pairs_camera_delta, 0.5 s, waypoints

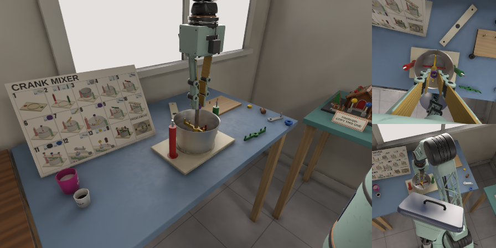R 42 -82 718, -3 86 50, 73 -33 60, 22. Base. Camera 488, 3 -86 -51

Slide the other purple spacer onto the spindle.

position x=-1 y=+8 z=+5 rotation rx=+0.2 ry=+0.4 rz=+0.3 grip=-9 | base forward=+0 left=+0 turn_left=+0.0
